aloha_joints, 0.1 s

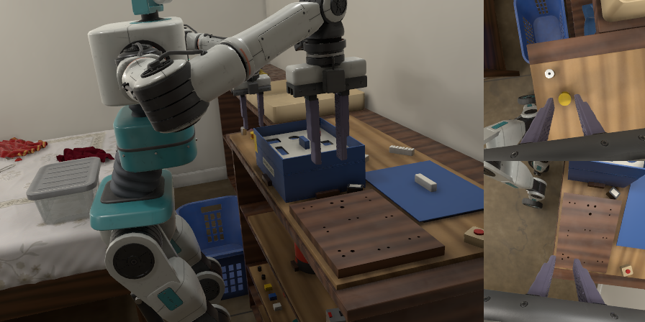R joints 93 82 -74 111 -83 107 -64, 369 -423 214, 0 0 -100, 100 7 0, 37. L joints 83 78 -93 126 79 -88 -37, 345 359 65, -1 10 -99, 100 8 0, 43. Torso joints 349. Base. Camera 132 -1187 510, 10 93 -35, 99 -14 -10
[1.455, 1.362, -1.629, 2.193, 1.385, -1.527, -0.645, 0.34, 1.621, 1.436, -1.295, 1.929, -1.448, 1.872, -1.124, 0.29, 0.349, 0.000, 0.000, 0.000]

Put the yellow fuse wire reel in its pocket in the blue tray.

[1.449, 1.360, -1.631, 2.191, 1.380, -1.522, -0.644, 0.34, 1.622, 1.436, -1.295, 1.929, -1.448, 1.872, -1.124, 0.29, 0.349, 0.000, 0.000, 0.000]
